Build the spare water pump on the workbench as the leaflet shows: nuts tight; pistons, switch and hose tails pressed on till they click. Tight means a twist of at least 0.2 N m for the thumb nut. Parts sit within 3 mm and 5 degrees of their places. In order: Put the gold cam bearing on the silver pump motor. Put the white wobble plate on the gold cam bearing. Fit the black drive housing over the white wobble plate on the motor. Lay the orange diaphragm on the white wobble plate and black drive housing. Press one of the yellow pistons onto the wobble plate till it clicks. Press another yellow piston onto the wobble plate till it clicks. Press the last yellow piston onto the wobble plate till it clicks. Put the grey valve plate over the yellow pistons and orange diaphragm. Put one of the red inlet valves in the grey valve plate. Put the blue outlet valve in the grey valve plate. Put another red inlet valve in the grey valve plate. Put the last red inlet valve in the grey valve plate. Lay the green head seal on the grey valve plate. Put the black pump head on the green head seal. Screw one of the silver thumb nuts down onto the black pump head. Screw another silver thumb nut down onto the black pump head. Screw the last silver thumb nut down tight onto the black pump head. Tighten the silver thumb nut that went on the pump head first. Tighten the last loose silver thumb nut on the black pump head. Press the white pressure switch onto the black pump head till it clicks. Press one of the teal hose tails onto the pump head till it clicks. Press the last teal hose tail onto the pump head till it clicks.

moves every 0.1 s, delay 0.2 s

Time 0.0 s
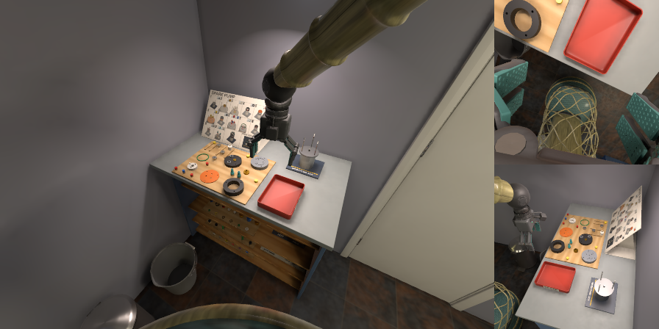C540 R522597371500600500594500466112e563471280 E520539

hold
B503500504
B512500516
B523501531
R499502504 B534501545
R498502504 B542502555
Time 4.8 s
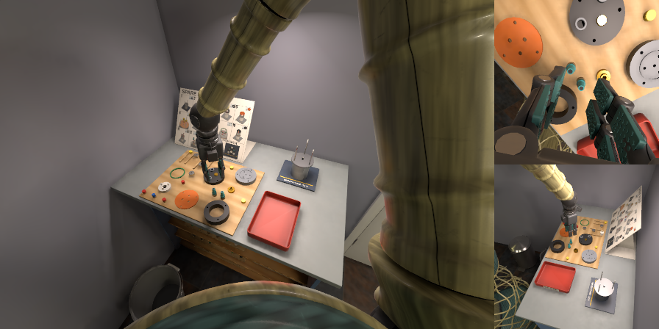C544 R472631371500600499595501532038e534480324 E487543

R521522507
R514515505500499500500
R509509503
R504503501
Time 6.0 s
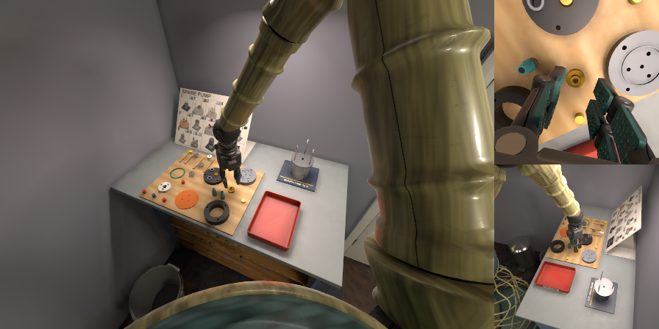C544 R485645375500600500594500535038e537487333 E487543

R499523500501500500500e490513511
R499519500e490511509
R500512500e493507505
R500505500e496503502
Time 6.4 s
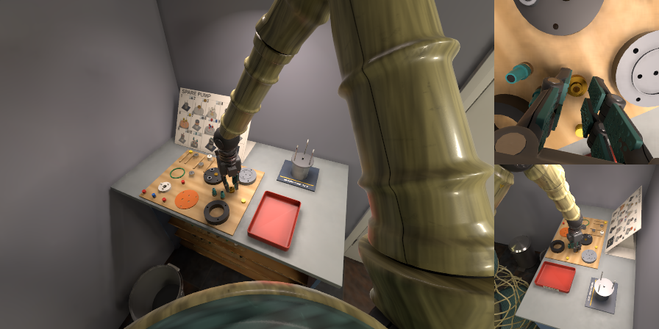C544 R484653375500600500594500535024e533491336 E487543

Re499501500
hold
R500500499500500500482
hold
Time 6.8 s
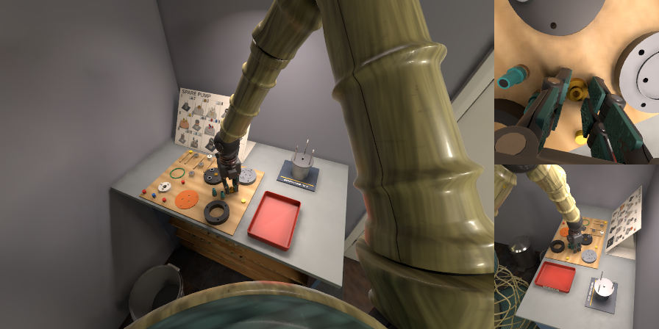C544 R484655375500600500594500535024e531493337 E487543

R500500500
hold
hold
hold
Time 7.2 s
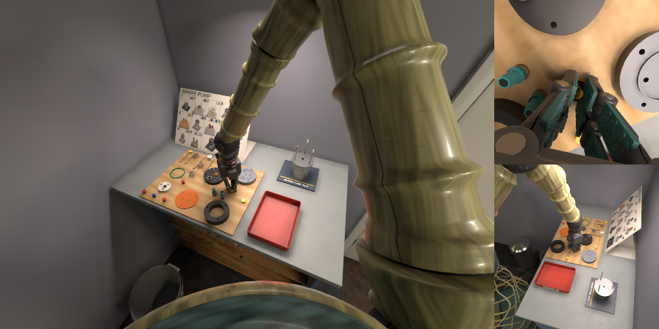C544 R484655375500600500594500535010e531493337 E487543

R500494500500500500504
R500487500
R500476499
R503466500
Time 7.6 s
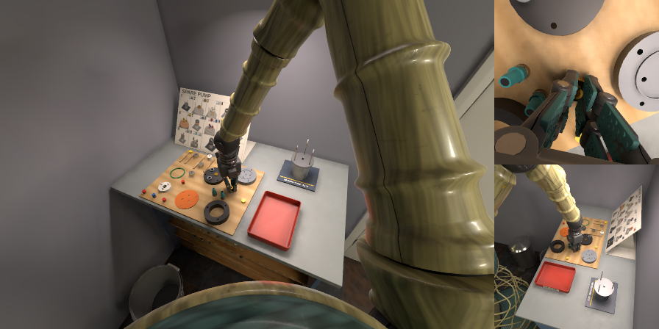C544 R484653375500600500594500535009e532492337 E487543

R515459504500501500500
R528458507499502500500
R539462511499503500500
R544467513500504500500
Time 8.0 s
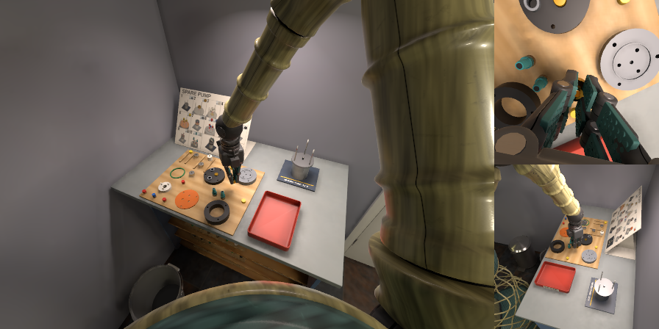C544 R489639376500600501594500534009e540484331 E487543

R545469514500505500500e546488484
R546469514500506499500e545490483
R547470514500507499500e541491482
R548470514500507500500e538492481
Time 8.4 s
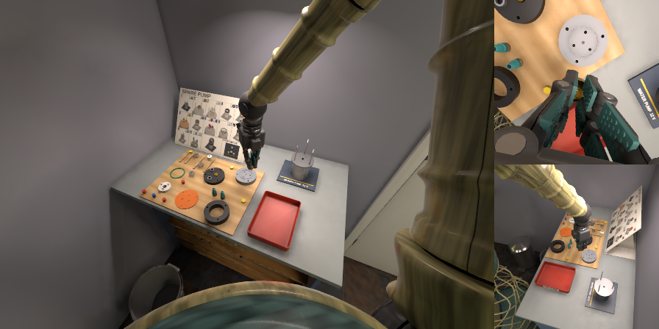C544 R507624382499600501596501528009e560477323 E487543

R548472514499506500500e536494481
R548475514500506499500e534497483
R550482515500506499500e531500486
R550489515500506499500e527502491
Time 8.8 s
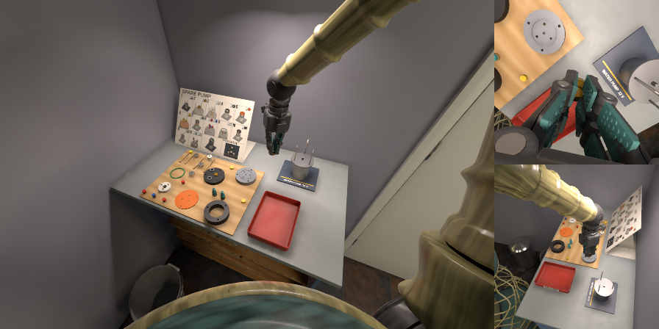C544 R528611388499600500598501519009e578474315 E487543

R548497515500505499500e524505495
R543501514500504499500e521506498
R535502511500503499500e517506499
R528501508500502499500
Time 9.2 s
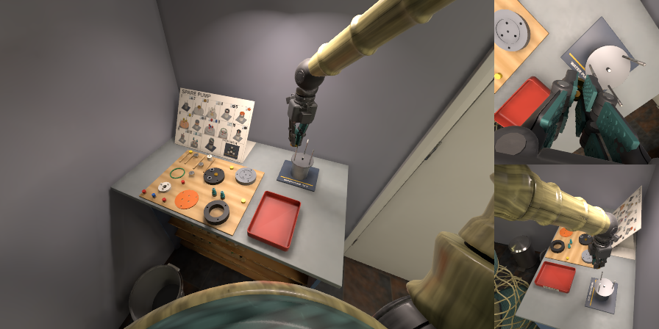C544 R549608394499600500599501511009e592475310 E487543

R518501505
R510500504
R504500502
R501500500
